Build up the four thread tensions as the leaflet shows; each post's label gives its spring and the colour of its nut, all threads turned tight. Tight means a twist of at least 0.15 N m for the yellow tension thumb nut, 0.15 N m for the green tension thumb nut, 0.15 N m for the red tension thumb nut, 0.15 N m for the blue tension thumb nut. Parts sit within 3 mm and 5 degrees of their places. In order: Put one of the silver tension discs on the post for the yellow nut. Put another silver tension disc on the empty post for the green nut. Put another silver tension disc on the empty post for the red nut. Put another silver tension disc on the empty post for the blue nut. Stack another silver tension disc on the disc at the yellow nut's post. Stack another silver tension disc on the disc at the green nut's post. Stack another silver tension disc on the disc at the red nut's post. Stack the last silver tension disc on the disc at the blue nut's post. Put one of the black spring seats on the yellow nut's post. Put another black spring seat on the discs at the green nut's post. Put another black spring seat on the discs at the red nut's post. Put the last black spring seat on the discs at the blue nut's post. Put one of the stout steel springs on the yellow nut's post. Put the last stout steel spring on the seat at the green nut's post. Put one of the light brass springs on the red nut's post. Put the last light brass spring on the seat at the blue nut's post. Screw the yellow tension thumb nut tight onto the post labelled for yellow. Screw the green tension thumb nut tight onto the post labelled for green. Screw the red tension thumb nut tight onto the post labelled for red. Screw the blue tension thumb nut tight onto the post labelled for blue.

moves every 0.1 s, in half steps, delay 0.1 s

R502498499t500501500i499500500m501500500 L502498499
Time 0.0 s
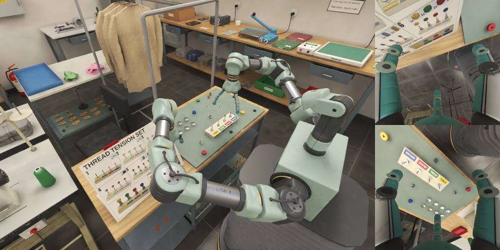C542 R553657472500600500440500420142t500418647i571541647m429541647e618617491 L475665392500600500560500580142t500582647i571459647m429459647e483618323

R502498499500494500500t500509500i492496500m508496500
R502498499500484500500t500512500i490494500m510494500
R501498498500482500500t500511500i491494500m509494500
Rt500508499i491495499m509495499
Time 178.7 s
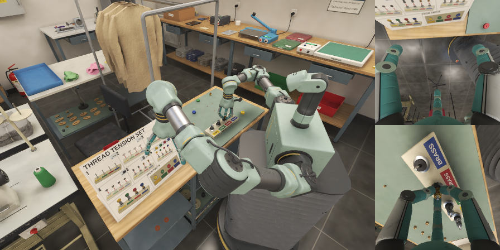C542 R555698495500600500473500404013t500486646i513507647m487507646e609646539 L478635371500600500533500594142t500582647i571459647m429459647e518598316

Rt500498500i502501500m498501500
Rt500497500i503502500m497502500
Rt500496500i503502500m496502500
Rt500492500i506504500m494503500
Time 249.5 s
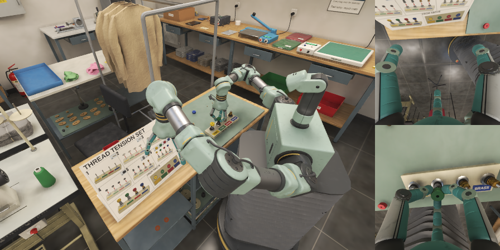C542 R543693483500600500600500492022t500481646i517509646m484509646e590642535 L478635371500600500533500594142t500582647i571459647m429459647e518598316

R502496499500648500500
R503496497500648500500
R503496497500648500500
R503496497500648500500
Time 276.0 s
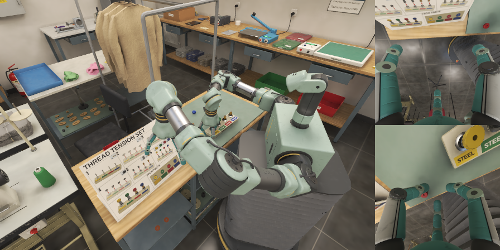C542 R523692443500600501600500492040t500472646i524514646m475514646e547638507 L478635370500600500533500594142t500582647i571459647m429459647e518597316

R470532433499364502500
R475534443499364502500
R481534459500364500500
R488532471500364500500
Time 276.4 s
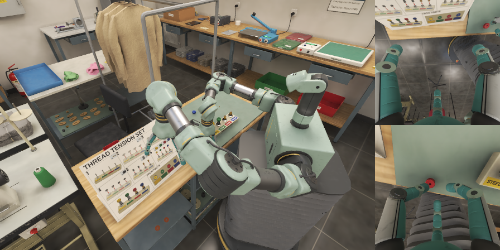C542 R518698432500600501577500563040t500472646i524514646m475514646e540636497 L478635370500600500533500594142t500582647i571459647m429459647e518597316

R494528486500364500500
R500520494498372499500
R502512501500408500500
R502506501500448500500
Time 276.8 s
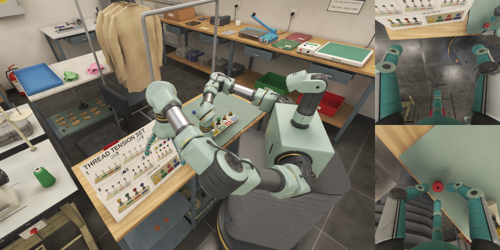C542 R517703429500600501514499599040t500472646i524514646m475514646e539634495 L478635370500600500533500594142t500582647i571459647m429459647e518597316

R502502501
hold
hold
hold
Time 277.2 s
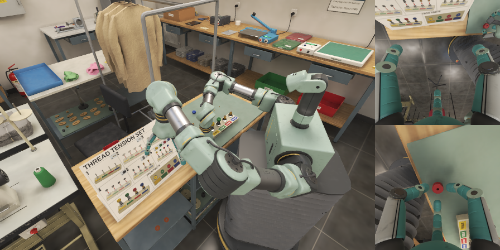C542 R517703429500600501500499600040t500472646i524514646m475514646e539634495 L478635370500600500533500594142t500582647i571459647m429459647e518597316

hold
hold
R504498501
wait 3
R503506503
R503516503498500499500
R503526503
R503530503
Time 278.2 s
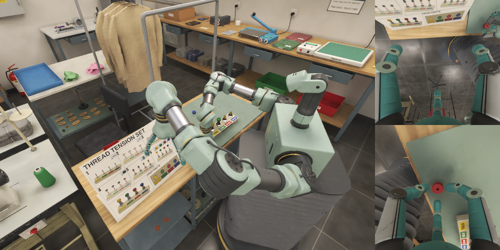C542 R517705430500600500500500600040t500472646i524514646m475514646e539635495 L478635370500600500533500594142t500582647i571459647m429459647e518597316

R502524501
R502516501t500503500i497498500m503499500
R502508501499498502500t500511500i490494500m510495500
Rt500511500
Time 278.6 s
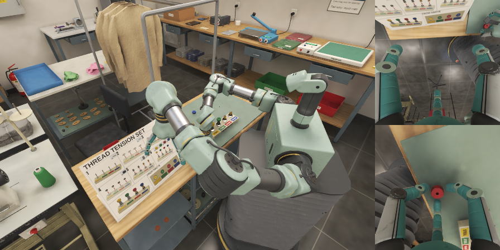C542 R517709430500600500500500600037t500474646i523514646m477513646e539638495 L478635370500600500533500594142t500582647i571459647m429459647e518597316

R502500501500496500500t500510500i491494500m510494500
Rt500502499i496497498m504497498
Rt500506496i490494494m509495494
Rt500510494i485491491m514492491
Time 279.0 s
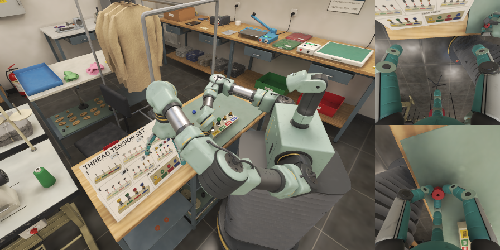C542 R517709430500600500498500600023t500481647i517510647m483510647e539638495 L478635370500600500533500594142t500582647i571459647m429459647e518597316

Ri486492492
hold
R504494501m513494494
R504488501
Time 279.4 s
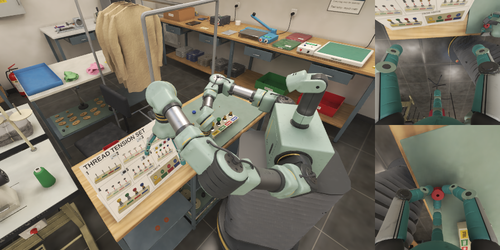C542 R517710430500600500498500600021t500482646i516509646m484509645e539638495 L478635370500600500533500594142t500582647i571459647m429459647e518597316

R503468503500492500500
R505444506500476500500
R517424526499462502500
R536418556499454502500
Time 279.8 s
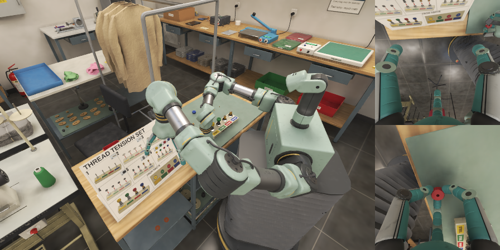C542 R518703431500600500488500599021t500482646i516509646m484509646e540633497 L478635370500600500533500594142t500582647i571459647m429459647e518597316

R554424587500450500500
R565432606500450500500
R571440614500450500500
R572446617500450500500
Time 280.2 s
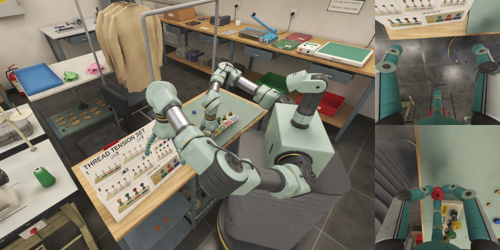C542 R526691446499600500461500592021t500482646i516509646m484509646e554624511 L478635370500600500533500594142t500582647i571459647m429459647e518597316

R573454619502448499500
R573466621502448499500
R575478622502448499500
R576488624500448500500
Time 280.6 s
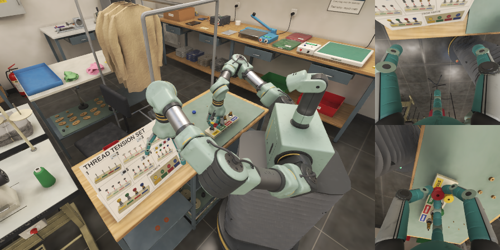C542 R538685466500600500436500577021t500482646i516509646m484509646e576621525 L478635370500600500533500594142t500582647i571459647m429459647e518598316

R575492622500448500500
R573496619501450498500
R567502607502450499500
R557510592502448499500
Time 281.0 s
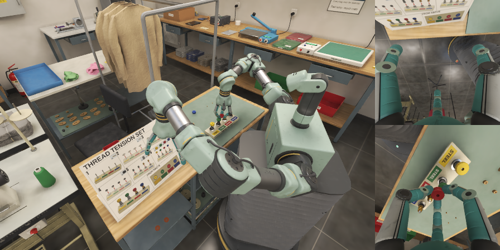C542 R550685486500600499417500556021t500482646i516509646m484509646e600626535 L478635371500600500533500594142t500582647i571459647m429459647e518598316

R543518567502448501500
R526524541502448501500
R513524518502458501500
R505516506502472499500
